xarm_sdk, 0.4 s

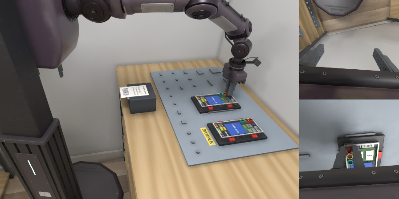R 237 -738 47, 0 0 -100, -96 -29 0, 14. L 281 122 51, 0 0 -100, 0 100 0, 110. Base. Camera -590 -437 588, 80 6 -60, 9 -100 2
right.set_servo_cartesian([237.2, -737.6, 47.1, 180.0, -0.1, -73.2])
right.set_gripper_position(110)
left.set_servo_cartesian([281.4, 121.5, 50.7, 179.9, -0.1, 180.0])
left.set_gripper_position(850)
base.move(0.0, 0.0, 0.0)

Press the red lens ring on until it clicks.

right.set_servo_cartesian([237.0, -737.4, 51.5, 179.9, 0.0, -73.2])
right.set_gripper_position(149)
left.set_servo_cartesian([281.4, 121.6, 50.7, 179.8, -0.1, 180.0])
base.move(-0.1, 0.0, 0.0)
